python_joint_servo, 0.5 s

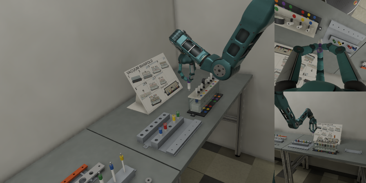R joints -17 21 100 -44 -113 -113, 482 54 234, 0 1 -100, -33 94 1, 10, tips 0 -14 152, 11 6 152, -11 6 152. Torso joints 828. Base. Camera -405 653 674, 86 -29 -41, -38 -91 -15
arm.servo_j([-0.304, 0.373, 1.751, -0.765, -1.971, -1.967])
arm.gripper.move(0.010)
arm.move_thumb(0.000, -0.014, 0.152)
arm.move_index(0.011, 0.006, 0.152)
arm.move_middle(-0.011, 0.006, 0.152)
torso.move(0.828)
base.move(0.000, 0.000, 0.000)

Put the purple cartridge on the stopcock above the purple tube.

arm.servo_j([-0.036, 0.545, 1.530, -0.772, -1.968, -1.892])
arm.gripper.move(0.000)
arm.move_thumb(0.000, -0.002, 0.146)
arm.move_index(-0.005, -0.003, 0.142)
arm.move_middle(0.005, -0.003, 0.142)
